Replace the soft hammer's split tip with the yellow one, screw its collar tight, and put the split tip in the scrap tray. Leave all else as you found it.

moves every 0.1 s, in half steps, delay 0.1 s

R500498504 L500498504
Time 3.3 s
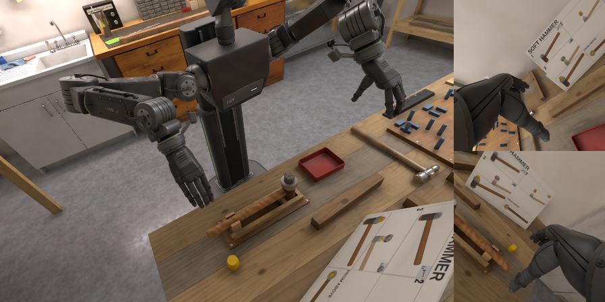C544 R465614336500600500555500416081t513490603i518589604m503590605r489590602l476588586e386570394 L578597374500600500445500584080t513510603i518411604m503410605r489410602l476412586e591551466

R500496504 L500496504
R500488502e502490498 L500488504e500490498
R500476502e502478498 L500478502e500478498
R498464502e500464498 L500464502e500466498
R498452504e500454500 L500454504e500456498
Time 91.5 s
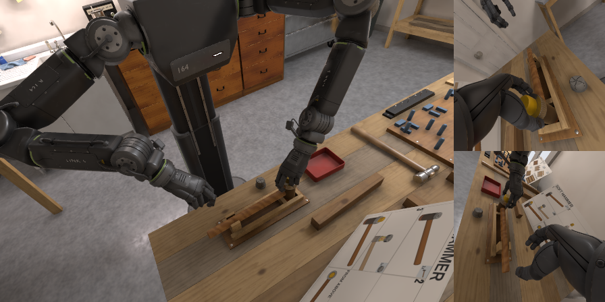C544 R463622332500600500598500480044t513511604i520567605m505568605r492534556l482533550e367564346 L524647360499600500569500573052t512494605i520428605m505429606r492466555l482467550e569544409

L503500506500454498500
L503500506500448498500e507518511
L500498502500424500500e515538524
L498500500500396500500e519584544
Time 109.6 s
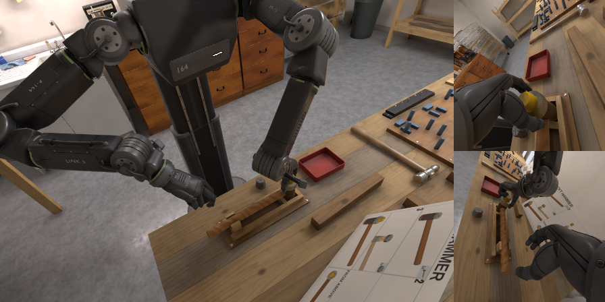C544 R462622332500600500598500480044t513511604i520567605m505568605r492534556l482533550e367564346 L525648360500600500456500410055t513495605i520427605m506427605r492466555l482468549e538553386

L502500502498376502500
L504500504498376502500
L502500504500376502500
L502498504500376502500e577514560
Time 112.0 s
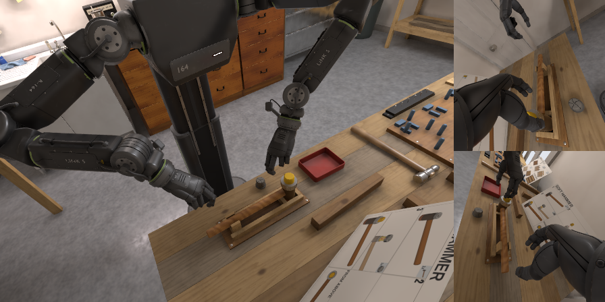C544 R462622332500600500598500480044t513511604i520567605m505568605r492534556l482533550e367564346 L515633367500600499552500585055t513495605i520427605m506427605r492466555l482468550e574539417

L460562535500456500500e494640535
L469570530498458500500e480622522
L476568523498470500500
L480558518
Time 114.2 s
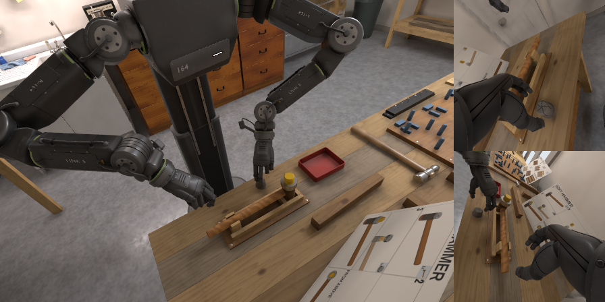C544 R462622332500600500598500480044t513511604i520567605m505568605r492534556l482533550e367564346 L504655376500600500521500598052t513493605i520428605m506429605r492466555l482468550e570574424

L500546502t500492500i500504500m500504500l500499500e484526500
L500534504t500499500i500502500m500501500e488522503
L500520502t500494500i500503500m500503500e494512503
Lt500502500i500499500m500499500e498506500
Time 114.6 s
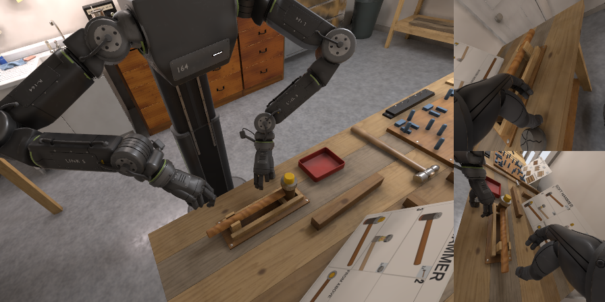C544 R462622332500600500598500480044t513511604i520567605m505568605r492534556l482533550e367564346 L504664375500600500521500598041t513487605i519433605m506433605r492466555l482467550e567579424

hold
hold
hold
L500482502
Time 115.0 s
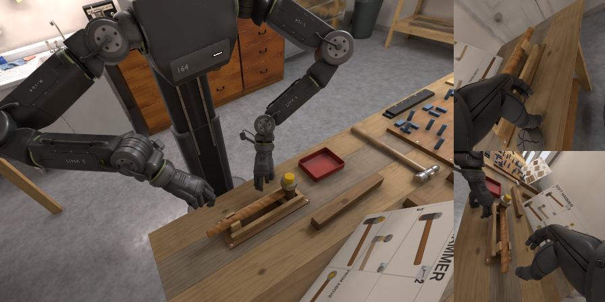C544 R462622332500600500598500480044t513511604i520567605m505568605r492534556l482533550e367564346 L504665375500600500521500598043t513488605i520432605m506433605r492466555l482467550e567580424

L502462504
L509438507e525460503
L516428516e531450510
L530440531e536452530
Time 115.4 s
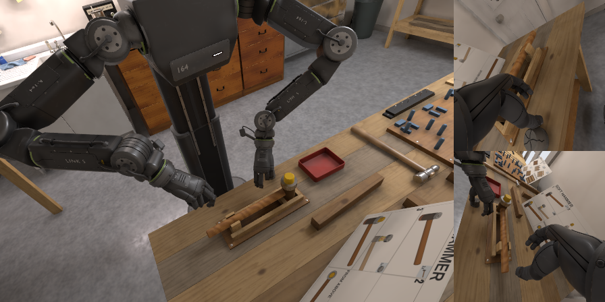C544 R462622332500600500598500480044t513511604i520567605m505568605r492534556l482533550e367564346 L505660375500600500521500598043t513489605i520432605m506433605r492466555l482467550e569577424

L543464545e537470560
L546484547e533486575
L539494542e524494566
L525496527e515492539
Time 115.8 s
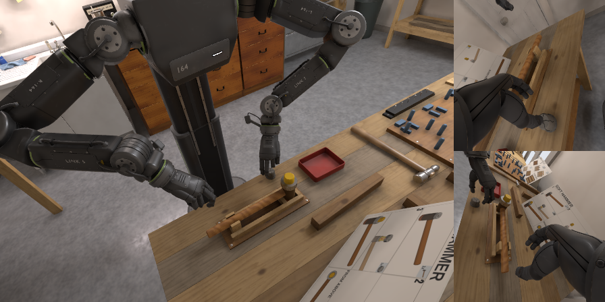C544 R462622332500600500598500480044t513511604i520567605m505568605r492534556l482533550e367564346 L511652381500600499521500598044t513489605i520432605m506433605r492466555l482467550e575570433

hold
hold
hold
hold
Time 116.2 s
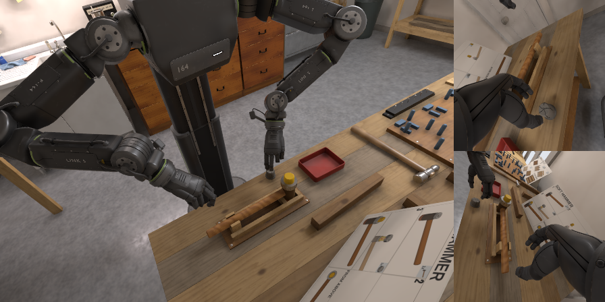C544 R463622332500600500598500480044t513511604i520567605m505568605r492534556l482533550e367564346 L514651385500600500521500598044t513489605i520432605m506433605r492466555l482467550e577569438

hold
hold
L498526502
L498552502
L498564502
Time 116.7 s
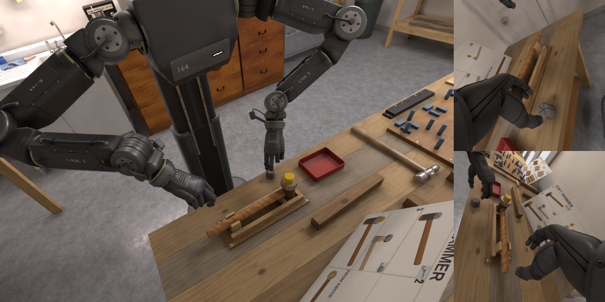C544 R463622332500600500598500480044t513511604i520567605m505568605r492534556l482533550e367564346 L514654385501600500521500598044t513489605i520432605m506433605r492466555l482467550e576572438

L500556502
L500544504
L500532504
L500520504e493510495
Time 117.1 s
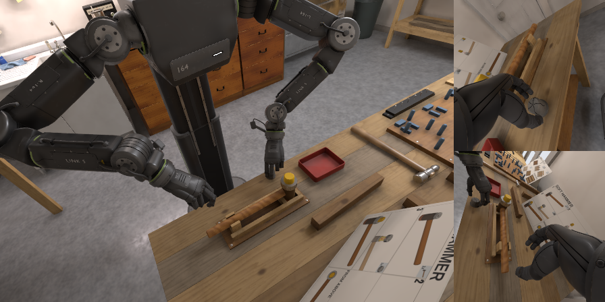C544 R463622332500600500598500480044t513511604i520567605m505568605r492534556l482533550e367564346 L514663384500600500521500598044t513489605i520432605m506433605r492466555l482467550e574577438

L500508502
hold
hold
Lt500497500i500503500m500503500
